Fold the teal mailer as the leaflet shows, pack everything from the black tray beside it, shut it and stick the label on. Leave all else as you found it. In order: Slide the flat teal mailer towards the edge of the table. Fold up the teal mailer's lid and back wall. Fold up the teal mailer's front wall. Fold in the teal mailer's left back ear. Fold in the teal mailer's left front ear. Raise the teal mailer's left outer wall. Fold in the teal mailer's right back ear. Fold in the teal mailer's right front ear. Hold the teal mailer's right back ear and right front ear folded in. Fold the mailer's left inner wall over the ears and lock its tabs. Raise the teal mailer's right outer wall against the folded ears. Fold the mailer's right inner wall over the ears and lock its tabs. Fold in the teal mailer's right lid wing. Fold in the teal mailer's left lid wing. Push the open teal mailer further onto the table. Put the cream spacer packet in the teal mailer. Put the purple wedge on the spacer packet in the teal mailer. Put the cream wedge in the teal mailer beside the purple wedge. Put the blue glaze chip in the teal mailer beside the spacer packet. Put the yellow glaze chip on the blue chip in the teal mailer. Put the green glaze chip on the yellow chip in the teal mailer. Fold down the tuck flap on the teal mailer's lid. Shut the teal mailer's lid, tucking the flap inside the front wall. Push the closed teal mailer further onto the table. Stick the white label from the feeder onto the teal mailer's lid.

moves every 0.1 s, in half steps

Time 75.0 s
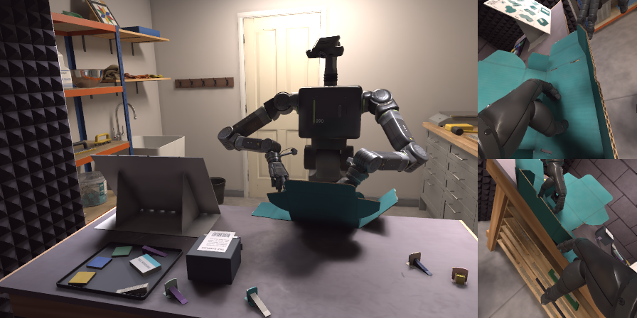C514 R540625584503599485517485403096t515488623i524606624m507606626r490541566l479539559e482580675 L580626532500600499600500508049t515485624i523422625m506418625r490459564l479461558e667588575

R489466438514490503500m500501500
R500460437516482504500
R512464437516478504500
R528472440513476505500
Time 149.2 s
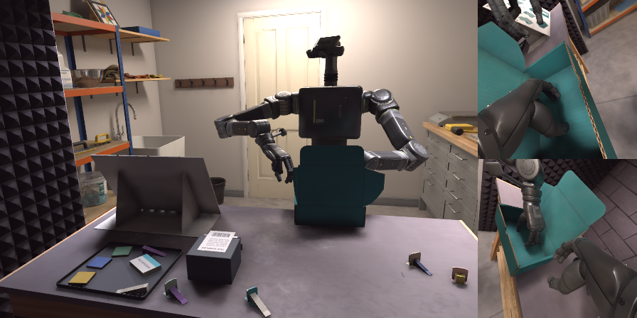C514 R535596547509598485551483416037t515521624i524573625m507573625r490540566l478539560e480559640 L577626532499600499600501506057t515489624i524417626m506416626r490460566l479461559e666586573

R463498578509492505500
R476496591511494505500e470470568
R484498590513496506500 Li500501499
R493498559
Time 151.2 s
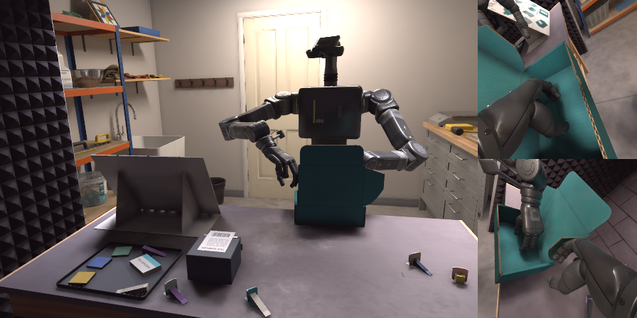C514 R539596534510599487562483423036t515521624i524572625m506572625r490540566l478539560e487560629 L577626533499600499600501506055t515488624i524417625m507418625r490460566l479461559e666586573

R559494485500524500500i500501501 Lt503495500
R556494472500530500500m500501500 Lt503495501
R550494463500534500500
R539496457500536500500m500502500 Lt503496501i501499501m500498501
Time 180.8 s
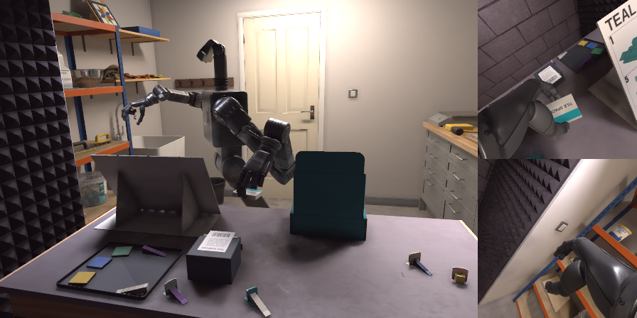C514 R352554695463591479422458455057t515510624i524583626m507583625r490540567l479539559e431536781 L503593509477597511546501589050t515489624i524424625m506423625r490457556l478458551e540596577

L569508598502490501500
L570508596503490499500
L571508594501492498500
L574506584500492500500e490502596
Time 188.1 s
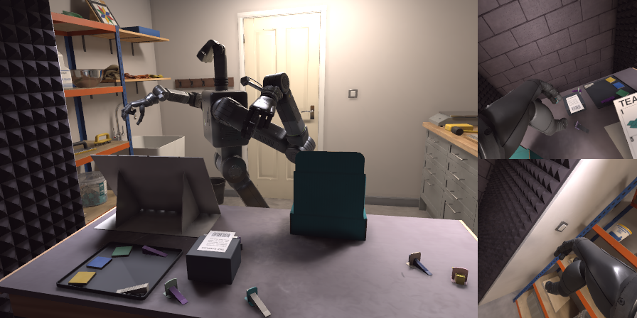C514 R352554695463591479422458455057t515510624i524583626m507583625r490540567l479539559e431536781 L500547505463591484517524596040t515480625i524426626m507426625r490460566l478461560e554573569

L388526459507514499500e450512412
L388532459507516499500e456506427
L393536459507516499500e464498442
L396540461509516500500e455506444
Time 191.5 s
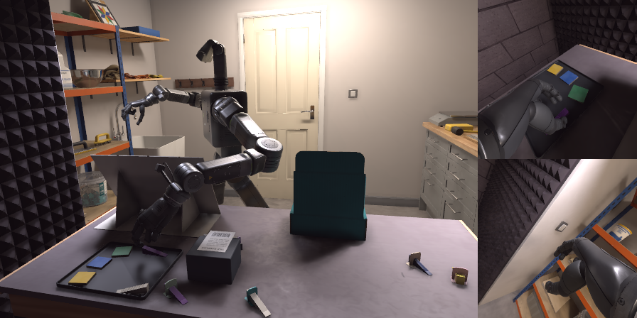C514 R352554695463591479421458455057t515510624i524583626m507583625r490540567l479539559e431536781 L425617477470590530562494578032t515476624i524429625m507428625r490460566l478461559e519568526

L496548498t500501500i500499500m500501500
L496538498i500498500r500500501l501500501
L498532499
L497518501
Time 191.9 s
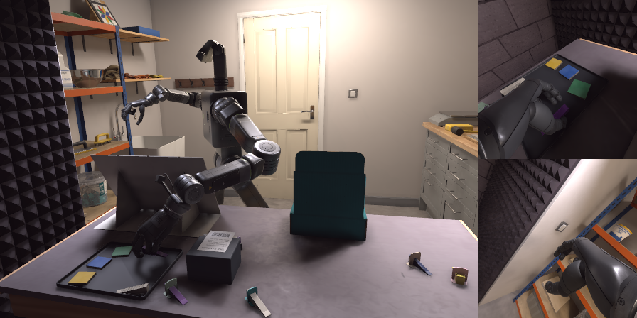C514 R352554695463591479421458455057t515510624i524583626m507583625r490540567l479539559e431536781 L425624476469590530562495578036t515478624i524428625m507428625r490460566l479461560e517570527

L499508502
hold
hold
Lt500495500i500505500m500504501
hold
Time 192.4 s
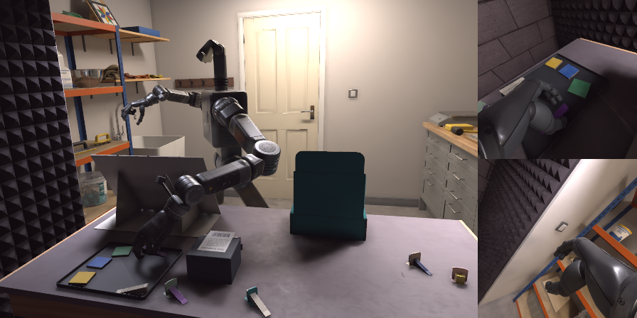C514 R352554695463591479421458455057t515510624i524583626m507583625r490540567l479539559e431536781 L425624476469590530562495579032t515476624i524430625m507429625r490460566l479461560e517570527

Lt500495500m500504500
L499502502t500495500i500505500m500505500
Lt500496500m500505500
Lt500496500i500505500m499505500
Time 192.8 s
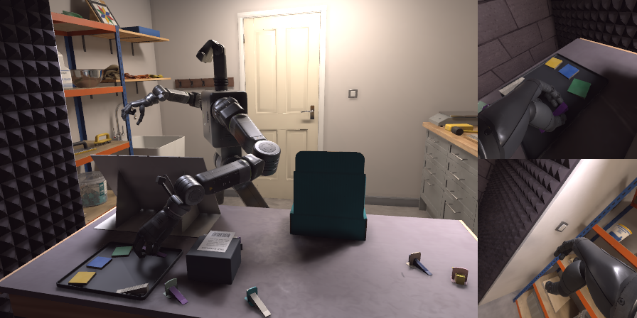C514 R352554695463591479421458455057t515510624i524583626m507583625r490540567l479539559e431536781 L425625476469590530562495578020t515471624i524436625m507435625r490460566l479461560e517570527

Lt500496500i500505500m499505500
Lt500496500i500505500m500505500
Lt500496500i500505500m500504500
Lm500504500
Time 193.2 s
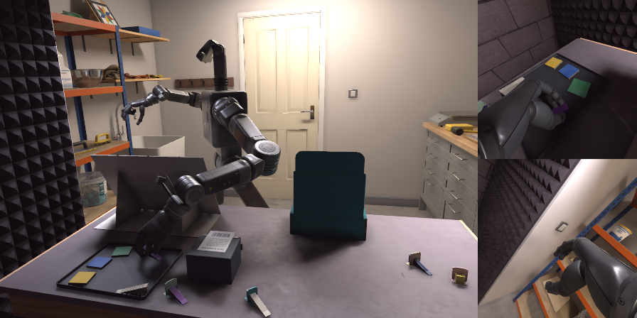C514 R352554695463591479421458455057t515510624i524583626m507583625r490540567l479539559e431536781 L425625476469590530562495578013t515468625i524440626m507440625r490460566l479461560e517570527

Li499501499m499500500
Lt500493498i499503499m500502499r500500498l500500499
Lt501488496i499505498m500503498r500500497l500500497
Lt501488496i499506498m500504498
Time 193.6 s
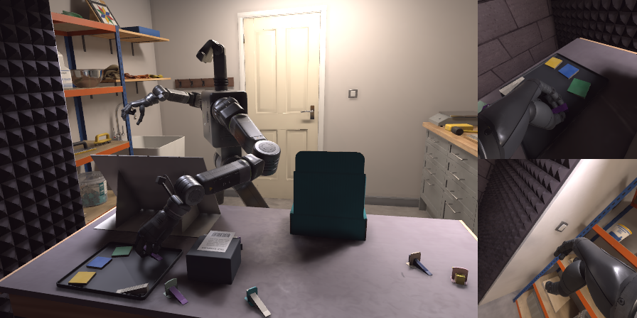C514 R352554695463591479421458455057t515510624i524583626m507583625r490540567l479539559e431536781 L425625476469590530562495578011t515466624i524441625m507440625r490460564l479461558e517570527

Lt501490497r500500497l501500497
Lt501492498i499505499m500504499r500500497l501499497
Lt501491498
Lt501492498r500500497l500500498
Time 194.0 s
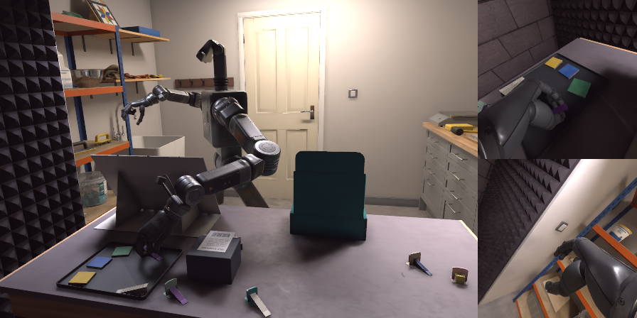C514 R352554695463591479421458455057t515510624i524583626m507583625r490540567l479539559e431536781 L425625476469590530562495578011t515467624i524441626m507440625r490460561l479460555e517570527

Lt501491497m499504499l500500498
L497494501t501489497i499506498r500499497l500500498
L497464501t501488496m499505498l500499498
L502428501498500499500t501490497r500499498
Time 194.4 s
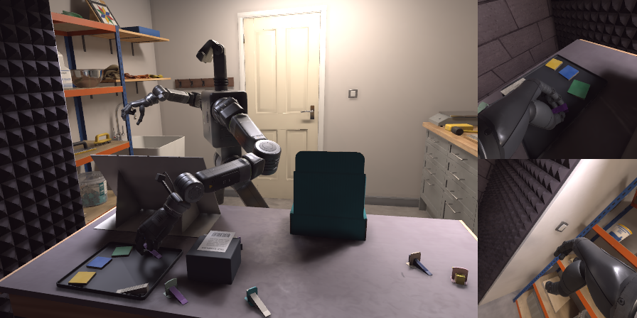C514 R352554695463591479421458455057t515510624i524583626m507583625r490540567l479539559e431536781 L425621476469590530562495579011t515466624i524441626m506440625r490459558l479460552e518570527

L513400505496498500500t501492498i499505498m500504498r499499498l500499499
L529394514495494502500l500499499
L547394522492490503500t501490497r500499499
L563396525490488502500t501489496i499506498m500505498r500498499
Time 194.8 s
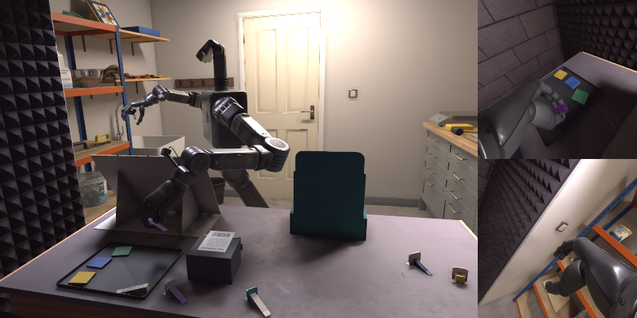C514 R352554695463591479421458455057t515510624i524583626m507583625r490540567l479539559e431536781 L432601479467591524558499582011t515467624i524441625m506440625r490458556l478459551e525568530

L573402528490488502500t501488496e554512543
L577408530492490503500e551512546
L580412532492490503500e548512547
L584414533491488504500e542518550
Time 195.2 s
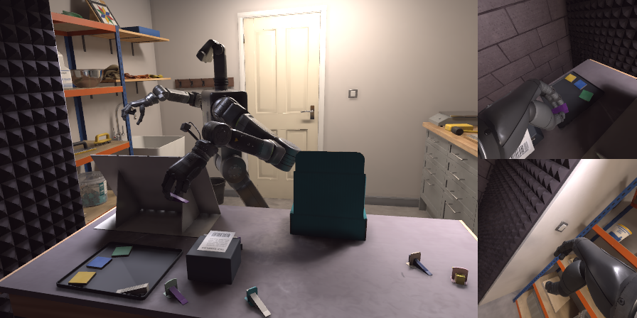C514 R352554695463591479422458455057t515510624i524583626m507583625r490540567l479539559e431536781 L448582484463592515551506586011t515466624i524441625m506440625r490457556l478459551e535571539

L586420534492488503500e526536547
L588422535492488503500e517534542
L590426534492488503500
L594428536492490503500
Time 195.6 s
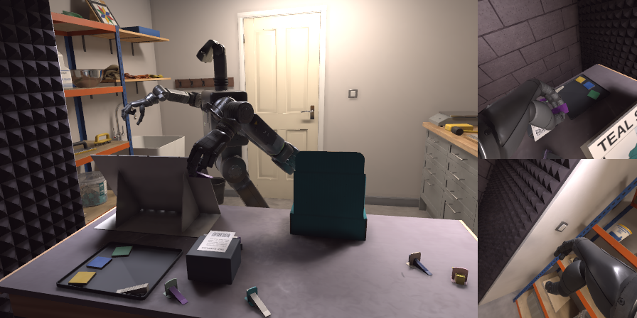C514 R352554695463591479421458455057t515510624i524583626m507583625r490540567l479539559e431536781 L463569490460592507544512589011t515466624i524441625m506440625r490457556l478459551e540577548

L597432538494490504500
L597434538494490504500
L600438537495488502500
L600442537495490502500
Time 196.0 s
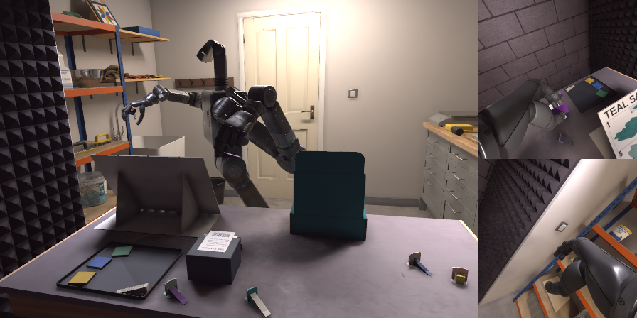C514 R352554695463591479422458455057t515510624i524583626m507583625r490540567l479539559e431536781 L483556497458591499536518591011t515466624i524441625m506440625r490457556l478459551e545578555

L604446539496490503500
L604452539498490504500e530490542
L608458539498490504500e538482553
L610464540501492503500
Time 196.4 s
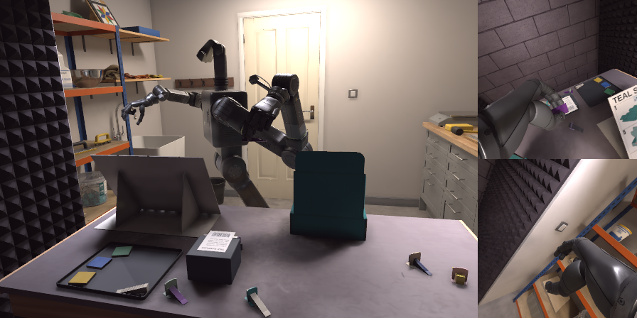C514 R352554695463591479421458455057t515510624i524583626m507583625r490540567l479539559e431536781 L507546505456590492528521594011t515466624i524441625m506440625r490457556l478459551e550576563

L612474541504492502500
L611486538504494502500e529486557
L611506538506494501500e533486581
L609524537509496500500e531482590
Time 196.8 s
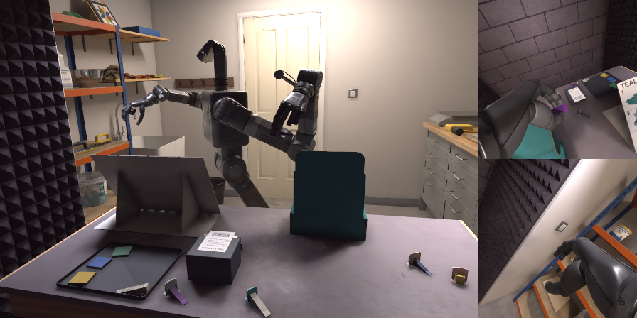C514 R352554695463591479421458455057t515510624i524583626m507583625r490540567l479539559e431537781 L526544512456589493524519595011t515466624i524441625m506440625r490457556l478459551e557573575

L600546533514498498500t502493498i499505498m500504498e519492577
L587568528516500499500t502492498e511498575
L571590520517500497500t502491497m499505498e502510564
L557602515515502496500t501489497i499506498
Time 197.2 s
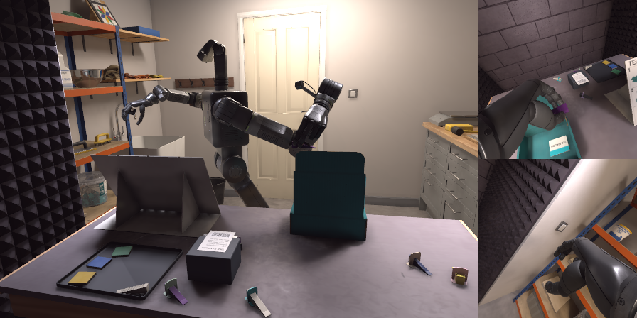C514 R352554695463591479421458455057t515510624i524583626m507583625r490540567l479539559e431536781 L546559519456590503523509597011t515467624i523441625m506441625r490457556l478459551e559573590

L542612510516502495500
L529616508513504496500t501488497
L521620504513504496500
L516620504511502496500
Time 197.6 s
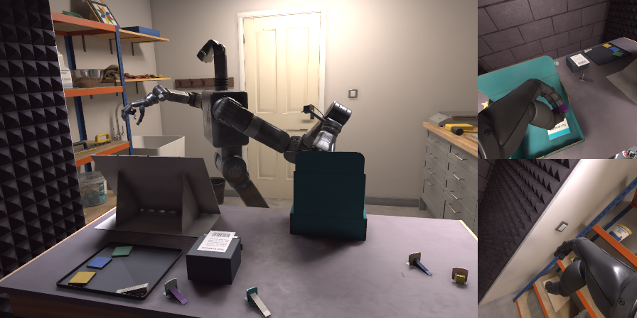C514 R352554695463591479421458455057t515510624i524583626m507583625r490540567l479539559e431536780 L552582521458590512526499597011t515466624i523441625m506441625r490457556l478459551e555580596

L513620502509502496500e470544516
L510612503506502496500e470542512
L504576500
hold
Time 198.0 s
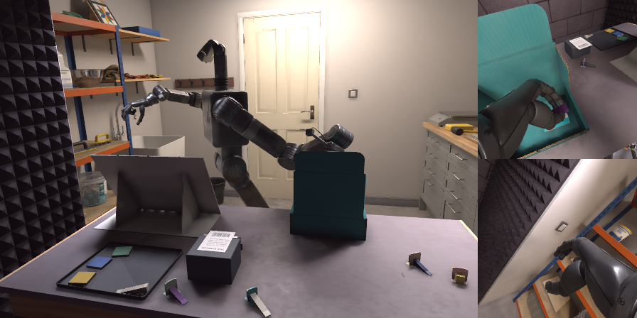C514 R352554695463591479421458455057t515510624i524583626m507583625r490540567l479539559e431536781 L554601522460590516527495596011t515466624i523441625m506441625r490457556l478459551e550588598

L498502499
Lt501492498i500505499m500503499
hold
hold
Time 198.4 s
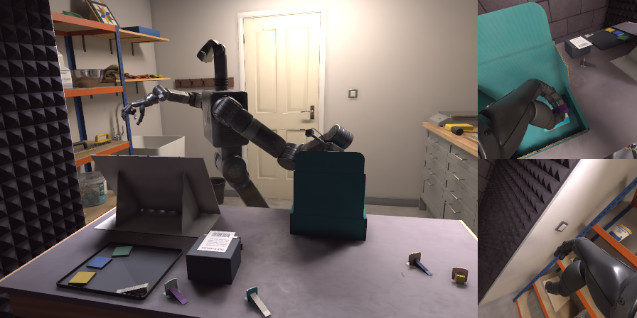C514 R352554695463591479421458455057t515510624i524583626m507583625r490540567l479539559e431536781 L554601522460590516527495596011t515467624i524441626m506440625r490457556l478459551e550588599

hold
L499498497
hold
L497498496
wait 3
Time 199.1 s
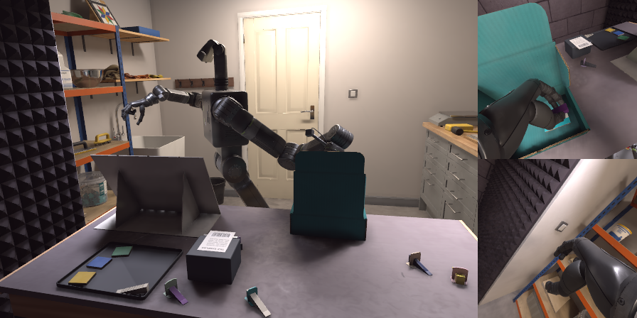C514 R352554695463591479421458455057t515510624i524583626m507583625r490540567l479539559e431536781 L554601521460590516527495596011t515467624i524441626m506440625r490457556l478459551e550588598

L498536499
L498572499
L498588499
L498576499
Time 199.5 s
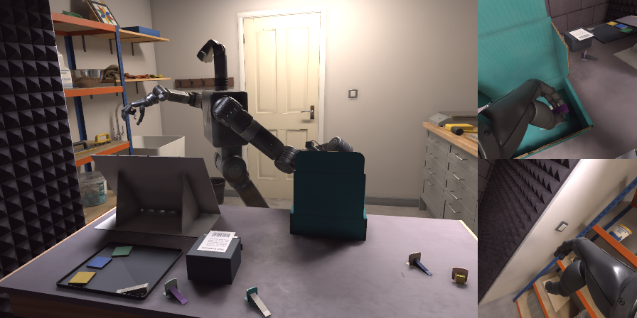C514 R352554695463591479421458455057t515510624i524583626m507583625r490540567l479539559e431536781 L554614521460590516527495596011t515467624i524441626m506440625r490457556l478459551e547592600

L498558499
L498544499
L498524499
hold
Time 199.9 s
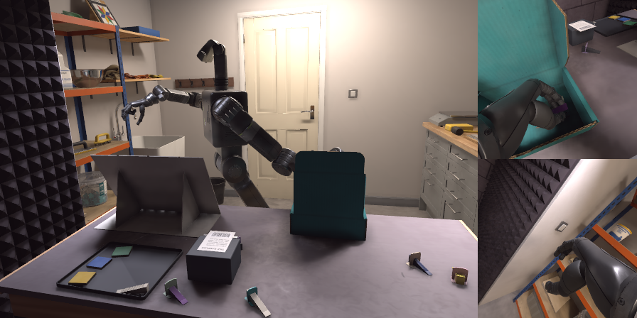C514 R352554695463591479421458455057t515510624i524583626m507583625r490540567l479539559e431536781 L554621521460590516527495596011t515467624i524441626m506440625r490457556l478459551e544594600

hold
hold
Lt500496499i499502499m500502499
Lt501500500i500501500m500501500
Lt500501500i500499500m500499500
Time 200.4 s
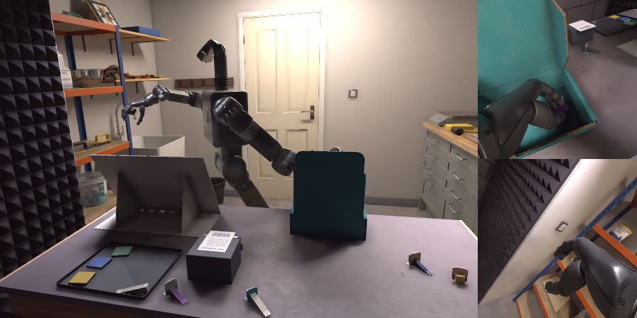C514 R352554695463591479421458455057t515510624i524583626m507583625r490540567l479539559e431536781 L554621521460590516527495596013t515468625i524441626m506440625r490457556l478459551e544594600

Lt500501500i500498500m500498500
Lt500502500i500497500m500497500
Lt500503500i500497500m500497500
Lt500506500i500493500m500494500r500502504l500500502
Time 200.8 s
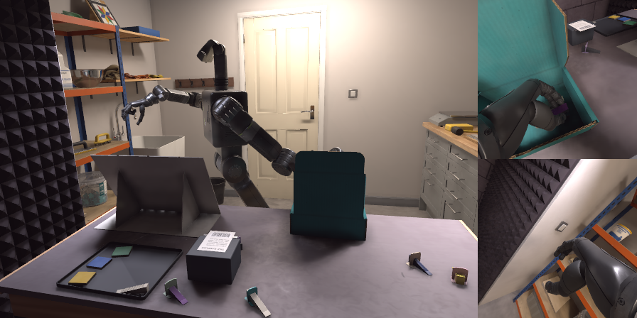C514 R352554695463591479421458455057t515510624i524583626m507583625r490540567l479539559e431536781 L554621521460590516527495596019t515471625i524437626m506437625r490457556l478459551e544594600

Ll500501503
Lt500503500r500502507l501502506
hold
Ll500500503
